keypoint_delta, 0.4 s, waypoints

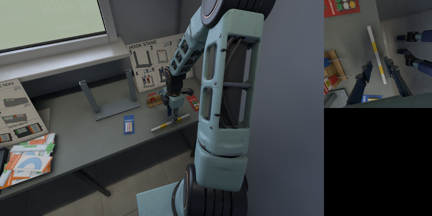R 51 657 482, 0 100 -1, 44 -1 -90, 42. Base. Camera 732, 0 77 64, 100 0 0

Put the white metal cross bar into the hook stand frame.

R499530499501499499501499499
